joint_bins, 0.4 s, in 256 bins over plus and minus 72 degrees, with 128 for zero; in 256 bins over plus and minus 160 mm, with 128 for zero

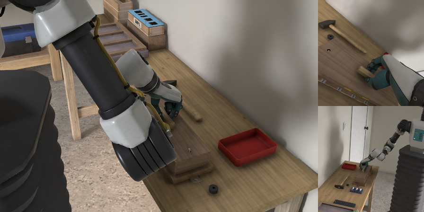R joints -25 29 117 -11 -85 84, 276 -433 891, 0 0 -100, 34 -94 0, 11, tips 17 34 124, 28 60 125, 7 60 124, -9 40 59, -21 40 54. Torso joints 462. Base. Camera -591 -311 1504, 83 -10 -55, -11 -99 1

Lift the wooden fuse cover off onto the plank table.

126 141 142 139 115 134 0 125 112 140 130 137 132 128 137 132 127 129 126 128 128 127 128 128 128 128
